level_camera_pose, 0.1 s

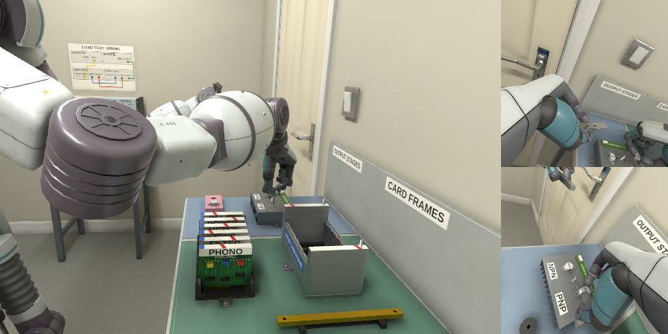R 85 329 853, -6 100 -7, 61 9 78, 5, tips 24 39 133, 27 73 136, 9 56 78. L 37 224 1078, 31 58 -76, -92 -1 -39, 1, tips 22 -42 153, 24 -70 155, 8 -56 78. Base. Camera 407, 1 28 96, 100 -4 0
R521582463494600493561509578005t500500500i500500500m500500500 L509556520531558424408499461001t500500500i500500500m500500500 B500500500

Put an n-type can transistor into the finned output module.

R522586463494600493561509578000t501505498i501495498 L509556520531558424408499461000t502489497i502510496
